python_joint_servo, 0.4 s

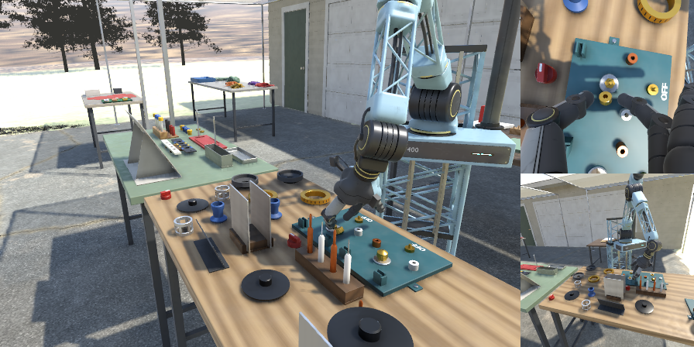R joints 24 38 12 113 -39 54 -127, 552 -235 924, -34 -33 -88, -80 60 9, 37, tips 0 -34 176, 30 119 162, 0 27 178, -30 123 158. Torso joints 533. Base. Camera 1430 -121 1362, -88 -34 -33, -36 93 -3
arm.servo_j([0.414, 0.660, 0.217, 1.967, -0.682, 0.951, -2.218])
arm.gripper.move(0.037)
arm.move_thumb(0.000, -0.034, 0.176)
arm.move_index(0.030, 0.119, 0.162)
arm.move_middle(0.000, 0.027, 0.178)
arm.move_ring(-0.030, 0.123, 0.158)
torso.move(0.533)
base.move(0.000, 0.000, 0.000)

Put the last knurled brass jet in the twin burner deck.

arm.servo_j([0.403, 0.699, 0.203, 1.969, -0.704, 0.915, -2.189])
arm.gripper.move(0.033)
arm.move_thumb(0.000, -0.029, 0.176)
arm.move_index(0.030, 0.125, 0.157)
arm.move_ring(-0.030, 0.124, 0.156)
